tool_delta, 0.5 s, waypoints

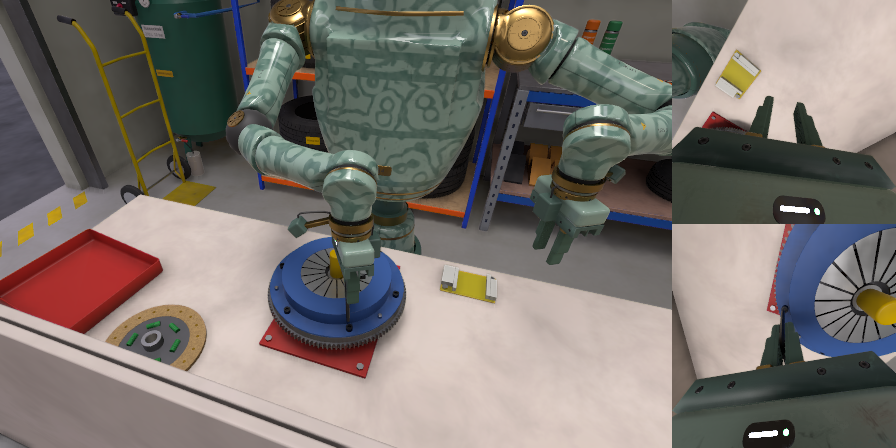R 23 489 446, 2 99 -16, -18 16 97, 6. L 364 433 493, 1 100 0, 17 0 -99, 30. Base. Camera 642, -1 60 80, 100 1 0

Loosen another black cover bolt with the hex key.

R499506519502500500494 L499500500500500500500 B500500500
